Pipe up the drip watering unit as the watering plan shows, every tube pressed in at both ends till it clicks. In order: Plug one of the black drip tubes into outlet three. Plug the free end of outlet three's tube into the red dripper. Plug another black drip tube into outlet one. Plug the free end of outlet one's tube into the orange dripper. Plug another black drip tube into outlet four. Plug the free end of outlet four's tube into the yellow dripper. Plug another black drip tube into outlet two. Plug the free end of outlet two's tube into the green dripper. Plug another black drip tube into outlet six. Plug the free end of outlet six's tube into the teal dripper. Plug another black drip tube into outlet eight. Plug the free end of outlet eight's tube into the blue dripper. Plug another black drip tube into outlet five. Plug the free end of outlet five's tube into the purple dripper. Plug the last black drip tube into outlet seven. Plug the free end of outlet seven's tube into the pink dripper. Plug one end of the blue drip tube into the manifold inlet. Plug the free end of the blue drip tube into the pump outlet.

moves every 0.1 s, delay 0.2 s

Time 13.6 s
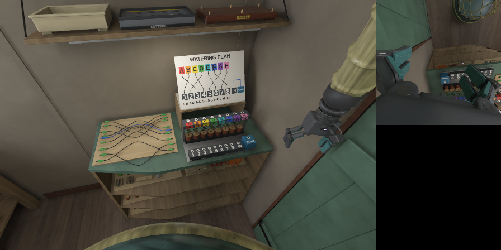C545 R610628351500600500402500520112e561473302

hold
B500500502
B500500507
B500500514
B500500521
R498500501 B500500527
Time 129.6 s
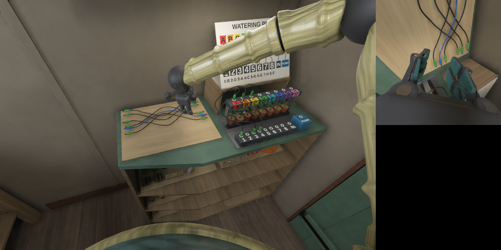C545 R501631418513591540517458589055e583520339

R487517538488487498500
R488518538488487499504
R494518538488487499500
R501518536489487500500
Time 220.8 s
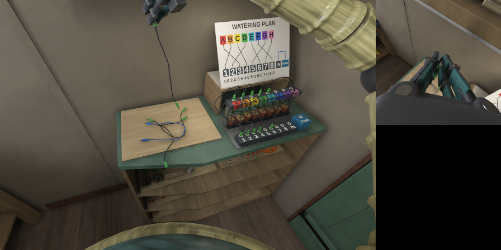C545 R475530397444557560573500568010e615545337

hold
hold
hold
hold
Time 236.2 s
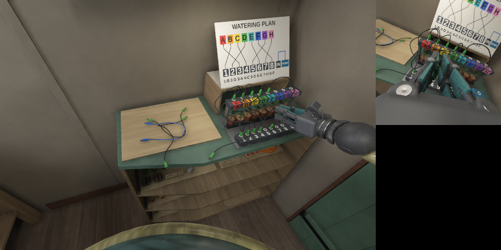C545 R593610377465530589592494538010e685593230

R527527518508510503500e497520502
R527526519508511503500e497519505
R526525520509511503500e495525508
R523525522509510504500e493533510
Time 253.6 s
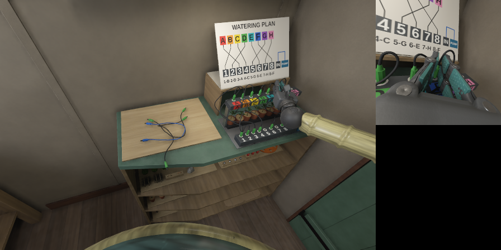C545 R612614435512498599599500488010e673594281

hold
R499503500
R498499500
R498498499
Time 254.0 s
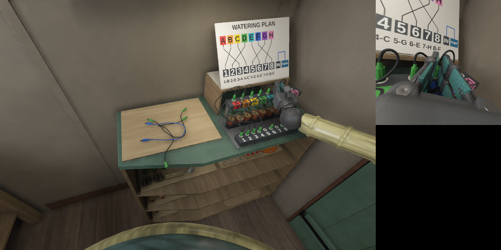C545 R612614434512499599599500488010e673594281

hold
hold
R498499499499500501511
hold
R498499499500500500500
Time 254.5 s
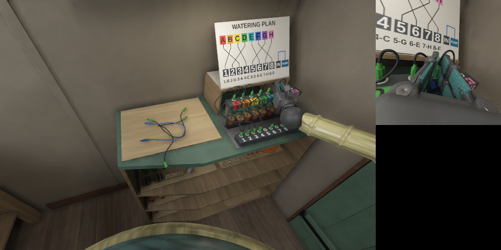C545 R612614434513500599599500487018e673593280

hold
hold
R500500500
hold
hold
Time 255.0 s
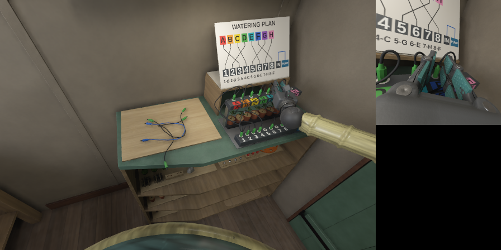C545 R612614434513500599599500487022e673593281

R497498484498498497500
R494495468496496493500
R492487457495494489500
R490482455493493486500
R489479457492492485500
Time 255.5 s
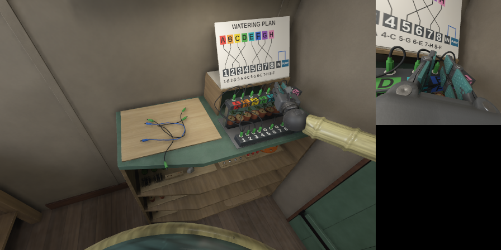C545 R610612423508503600599490493022e678588271

R489478460492491485500
R485480464492490485500
R480484467492490485500
R474489472492490485500
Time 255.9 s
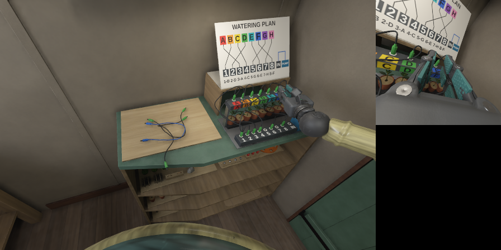C545 R606604407499513599595471505022e683577256

R469493476492489485500e502485491
R464497480493488486500
R460501483493488486500
R457503485493488486500
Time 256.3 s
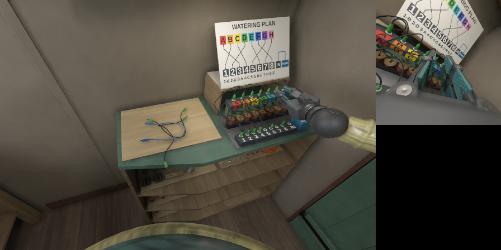C545 R593599393486526596583450526022e683569252

R456505486492488486500
R456505487492488487500
R457505487493488487500
R458506487493488487500
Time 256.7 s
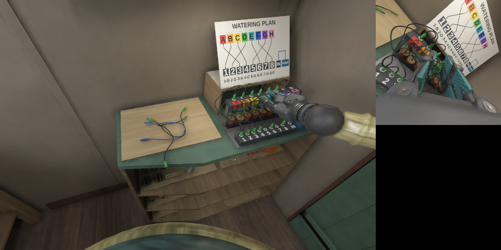C545 R577601388478538590567439542022e680559261

R458506487493488487500e482470531
R457505487493488486500e481468532
R457505487493488486500
R457506487493488487500
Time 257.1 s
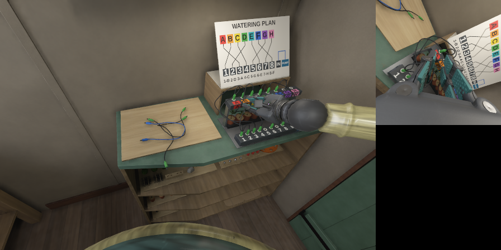C545 R556605381471554579541432561022e672547275

R457505486493488487500
R457505487493488487500
R458506489493488487503
R460508494493487487500e457464533
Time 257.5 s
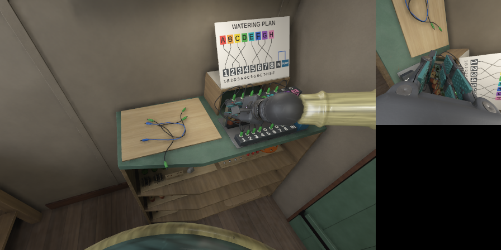C545 R537607375470567568516433573022e658530290

R462510500493487488503e456470533
R466511509493487488500e456474531
R470513516493486489505
R474515523493485490500
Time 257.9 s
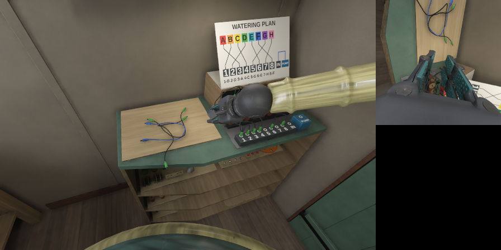C545 R521612376472579555488440579027e639516304

R478517529493484491505
R481518533494484491500
R483518534494485491505
R484517534494485491500
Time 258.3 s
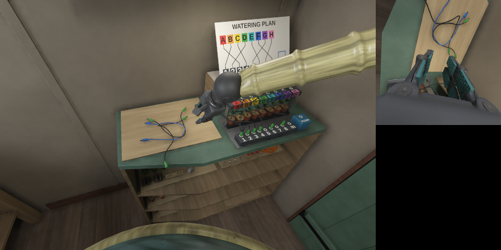C545 R512619388473588540462452579037e622514317

R483517534494484491506
R483518535494484491500
R483518535494484491505
R483518535495485491500
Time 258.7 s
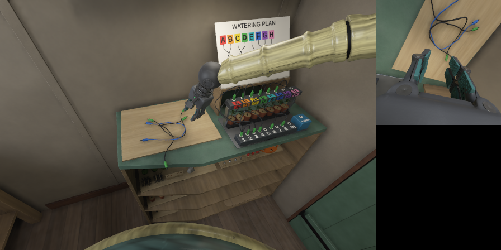C545 R504627403479594525438467571048e610524331

R483518535495485492504
R484519535494485491500
R484519536494484491505
R485520536495485491500
